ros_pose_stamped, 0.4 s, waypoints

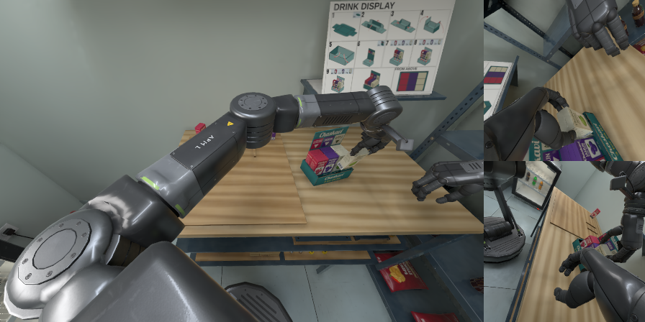R 587 -249 133, 0 -1 -100, -26 97 -1, 31, tips 15 24 124, 24 70 126, 7 70 126, -10 40 66, -22 39 60. L 656 -52 163, 15 20 -97, -75 66 2, 43, tips 15 -17 124, 24 -75 126, 6 -75 125, -10 -42 57, -22 -41 51. Base. Head 35 43. Camera 77 45 541, 58 41 -70, 57 -82 -2
right_pose: {position: {x: 0.5871, y: -0.2494, z: 0.1333}, orientation: {x: 0.130, y: -0.992, z: 0.003, w: 0.000}}
right_gripper: {position: 0.0311}
right_thumb: {thumb_x: 0.0153, thumb_y: 0.0236, thumb_z: 0.1242}
right_index: {index_x: 0.0235, index_y: 0.0697, index_z: 0.1257}
right_middle: {middle_x: 0.0069, middle_y: 0.0697, middle_z: 0.1258}
right_ring: {ring_x: -0.0101, ring_y: 0.0400, ring_z: 0.0659}
right_little: {little_x: -0.0216, little_y: 0.0392, little_z: 0.0597}
left_pose: {position: {x: 0.6556, y: -0.0520, z: 0.1632}, orientation: {x: -0.409, y: 0.904, z: 0.062, w: 0.112}}
left_gripper: {position: 0.0432}
left_thumb: {thumb_x: 0.0155, thumb_y: -0.0168, thumb_z: 0.1244}
left_index: {index_x: 0.0240, index_y: -0.0752, index_z: 0.1255}
left_middle: {middle_x: 0.0060, middle_y: -0.0749, middle_z: 0.1255}
left_ring: {ring_x: -0.0098, ring_y: -0.0422, ring_z: 0.0566}
left_little: {little_x: -0.0216, little_y: -0.0408, little_z: 0.0513}
base: {forward: 0.0000, left: 0.0000, turn_left: 0.000}
head: {pan: 0.602, tilt: 0.754}

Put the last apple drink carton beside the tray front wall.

right_pose: {position: {x: 0.5873, y: -0.2493, z: 0.1332}, orientation: {x: 0.130, y: -0.992, z: 0.003, w: 0.000}}
right_gripper: {position: 0.0309}
right_thumb: {thumb_x: 0.0151, thumb_y: 0.0235, thumb_z: 0.1242}
right_index: {index_x: 0.0235, index_y: 0.0699, index_z: 0.1257}
right_middle: {middle_x: 0.0069, middle_y: 0.0698, middle_z: 0.1258}
right_ring: {ring_x: -0.0102, ring_y: 0.0400, ring_z: 0.0657}
right_little: {little_x: -0.0213, little_y: 0.0393, little_z: 0.0592}
left_pose: {position: {x: 0.6618, y: -0.0459, z: 0.1450}, orientation: {x: -0.407, y: 0.908, z: 0.049, w: 0.084}}
left_gripper: {position: 0.0283}
left_thumb: {thumb_x: 0.0160, thumb_y: -0.0310, thumb_z: 0.1224}
left_index: {index_x: 0.0231, index_y: -0.0682, index_z: 0.1245}
left_middle: {middle_x: 0.0065, middle_y: -0.0680, middle_z: 0.1238}
left_ring: {ring_x: -0.0099, ring_y: -0.0424, ring_z: 0.0564}
left_little: {little_x: -0.0213, little_y: -0.0408, little_z: 0.0512}
base: {forward: 0.0001, left: -0.0002, turn_left: 0.000}
